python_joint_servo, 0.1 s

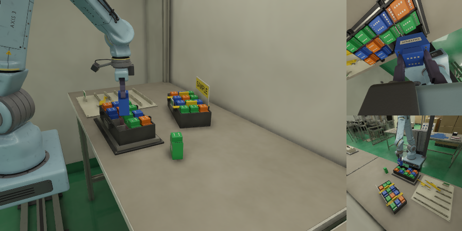R joints 32 12 44 126 -26 53 24, 414 42 191, 0 0 -100, -30 -95 0, 35. Torso joints 531. Base. Camera 167 -788 441, 45 81 -38, 88 -48 1
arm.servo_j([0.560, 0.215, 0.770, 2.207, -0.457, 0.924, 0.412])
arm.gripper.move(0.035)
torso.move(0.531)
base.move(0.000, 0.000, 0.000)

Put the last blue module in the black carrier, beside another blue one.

arm.servo_j([0.508, 0.211, 0.819, 2.220, -0.463, 0.920, 0.356])
arm.gripper.move(0.025)
